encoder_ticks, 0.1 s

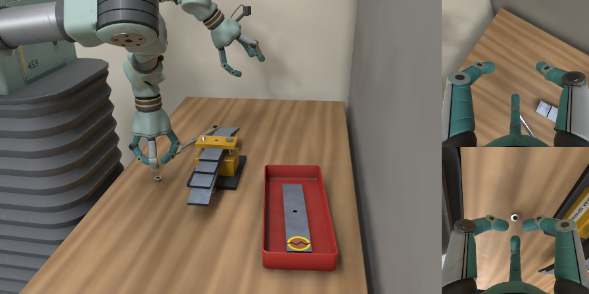R joints 99 0 -123 118 -116 67 -69, 329 26 883, 0 -1 -100, 98 -21 0, 26, tips 0 -21 132, 18 11 132, -18 10 132. L joints 97 74 -100 127 -157 95 0, 498 418 1040, 57 25 -78, 75 -55 37, 80, tips 0 48 147, 41 -24 147, -41 -24 147. Torso joints 410. Base. Camera 698 -824 1368, -21 87 -44, 98 21 -4
3175,2050,650,3389,727,2812,1261,26,0,-21,132,18,11,132,-18,10,132,3157,2890,908,3496,262,3125,2045,80,0,48,147,41,-24,147,-41,-24,147,410,0,0,2048

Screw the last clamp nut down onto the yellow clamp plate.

3167,2054,651,3392,711,2817,1306,27,0,-21,132,19,11,132,-18,10,132,3157,2890,908,3496,262,3125,2045,80,0,48,147,41,-24,147,-42,-24,147,410,0,0,2048
